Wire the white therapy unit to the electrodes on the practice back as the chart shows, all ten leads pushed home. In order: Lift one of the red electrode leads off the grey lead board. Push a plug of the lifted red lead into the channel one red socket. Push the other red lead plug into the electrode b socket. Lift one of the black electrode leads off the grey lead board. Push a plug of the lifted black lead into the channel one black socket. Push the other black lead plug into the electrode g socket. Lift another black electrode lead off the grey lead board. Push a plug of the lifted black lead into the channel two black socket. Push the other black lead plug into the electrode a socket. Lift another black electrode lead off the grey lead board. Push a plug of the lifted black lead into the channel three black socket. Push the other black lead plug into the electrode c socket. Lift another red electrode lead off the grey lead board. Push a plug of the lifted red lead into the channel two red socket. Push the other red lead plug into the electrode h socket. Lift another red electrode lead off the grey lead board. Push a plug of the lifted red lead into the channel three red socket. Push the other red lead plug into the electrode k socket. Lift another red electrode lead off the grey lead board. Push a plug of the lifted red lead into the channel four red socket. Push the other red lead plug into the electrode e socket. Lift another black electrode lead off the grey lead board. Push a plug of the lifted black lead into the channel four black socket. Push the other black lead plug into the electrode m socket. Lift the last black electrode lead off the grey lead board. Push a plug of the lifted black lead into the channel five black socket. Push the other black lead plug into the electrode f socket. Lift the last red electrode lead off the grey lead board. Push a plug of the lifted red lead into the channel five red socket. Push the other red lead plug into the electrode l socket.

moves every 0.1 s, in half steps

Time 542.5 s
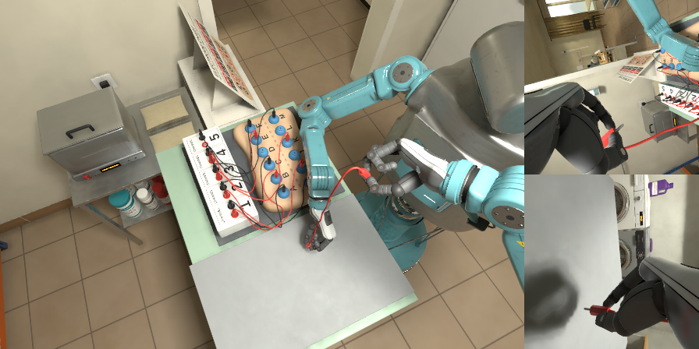C564 R529747310451578462560499420002t515534625i516558626m506543574e538721416 L540629311416554495506500400001t519466606i519443608m507456563e621648257

Rt502514494i503483493m500500497
Rt502516494i503484494
Rm500500497
R499496503t502520493i503481492m500500497 Lt501489495i502511493
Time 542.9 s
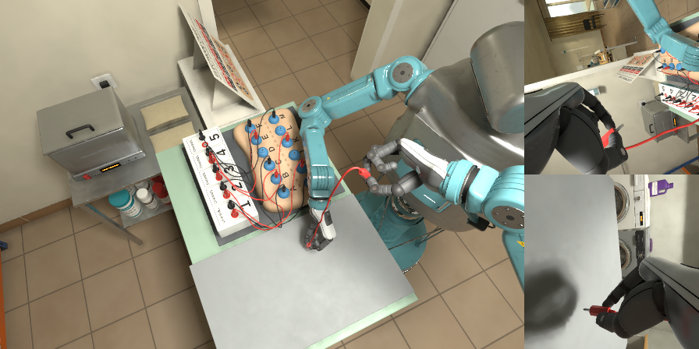C564 R529747310451578462560499420000t515534624i517556625m506544571e538721416 L540629311416554495506500400001t519466606i519443608m507456563e621648257

R498484505i503480491m500500497
R496466508t502521493i503479491m500500497 L498502501t501488495i502512493
R493444515m500500497 L497506503i501512492
R485430524t504520492m500500497 L496514506501504502500
